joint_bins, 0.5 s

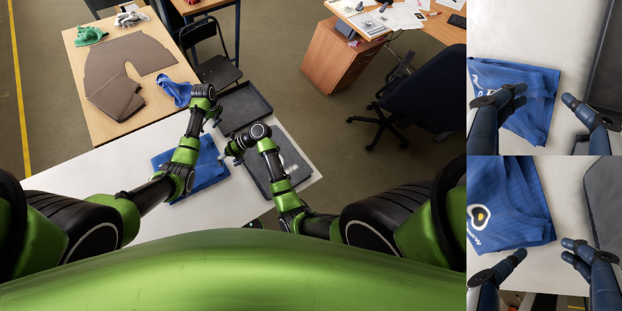R joints -17 -1 102 58 -96 106, 396 13 104, -15 27 -95, 19 -93 -30, 52, tips 0 -36 145, 12 34 147, -12 34 146. L joints -13 24 77 14 -87 132, 593 116 104, -16 31 -94, 45 -82 -35, 53, tips 0 36 145, 12 -34 147, -12 -34 146. Torso joints 698. Base. Head -1 66. Camera 93 -1 880, 40 -1 -92, -2 -100 0

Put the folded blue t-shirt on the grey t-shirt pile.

107 123 158 83 139 170 107 128 128 128 128 128 128 128 128 128 145 114 158 170 130 110 107 128 128 128 128 128 128 128 128 128 128 128 128 128 128 128
